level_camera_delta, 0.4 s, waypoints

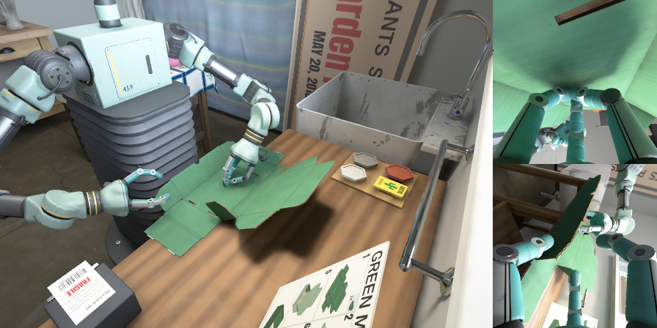R -243 529 581, 82 24 53, 36 -92 -14, 66, tips 0 -41 146, 35 20 147, -35 21 147. L -55 580 676, -47 80 -37, 83 26 -49, 0, tips 0 -2 140, -1 -11 145, -10 -2 149. Base. Camera 1362, 0 60 80, 100 0 0

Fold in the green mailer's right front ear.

R525486489499499500501t500501500i501500500m500500500 L495516503502500500500t500501502i496515495m518507490 B500500500
